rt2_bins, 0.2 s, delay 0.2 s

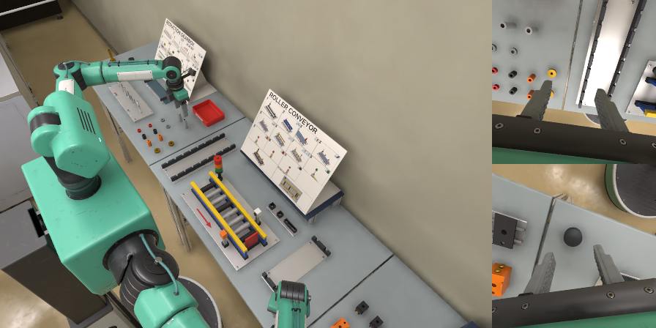R 354 -426 78, 0 1 -100, -50 87 1, 54. L 519 459 230, 1 0 -100, -1 -100 0, 60. Base. Camera 79 -618 1217, 37 52 -77, 80 -60 -1

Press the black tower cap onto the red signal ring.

0 128 128 128 128 128 128 131 128 128 128 128 128 128 116 128 128 128
